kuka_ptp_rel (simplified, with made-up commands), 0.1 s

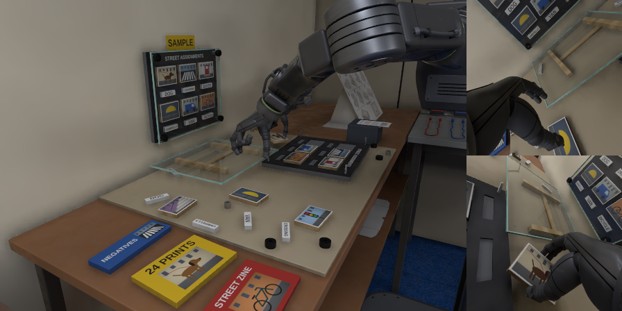R joints 92 31 -122 87 86 -23 10, 570 -79 56, 0 -1 -100, 64 77 -1, 52, tips 13 7 105, 20 72 105, 5 71 105, -8 34 48, -18 34 44. L joints 108 76 -128 127 44 -54 73, 461 299 121, 0 -1 -100, -100 -6 0, 63, tips 12 -2 105, 20 -77 106, 5 -77 105, -8 -34 55, -18 -33 50. Torso joints 725. Base. Camera 59 1018 394, 51 -80 -32, -85 -53 -2

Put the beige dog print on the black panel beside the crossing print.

R: PTP_REL {A1 -2.10, A2 1.99, A3 3.47, A4 0.59, A5 4.90, A6 -4.37, A7 -11.90}
R: GRIP(36.7)
L: GRIP(62.7)
